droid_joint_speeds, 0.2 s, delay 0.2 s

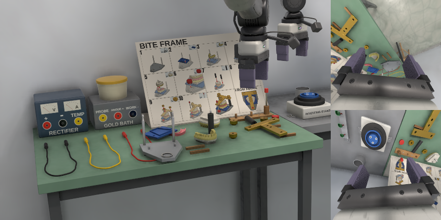R joints -60 13 -17 125 -9 -64 43, -7 -191 1054, 0 0 -100, 34 94 0, 94. L joints -24 47 -70 125 -9 -74 79, -7 191 1054, 0 0 -100, 0 100 0, 94. Torso joints 746. Base. Camera -427 1439 1337, 47 -84 -26, -88 -47 -6

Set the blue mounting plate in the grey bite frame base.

[-0.01, 0.00, 0.00, 0.00, 0.00, 0.01, 0.00, 0.00, -0.01, 0.00, 0.00, 0.00, -0.01, 0.00, 0.01, 0.00, 0.000, 0.200, 0.243, -0.62]
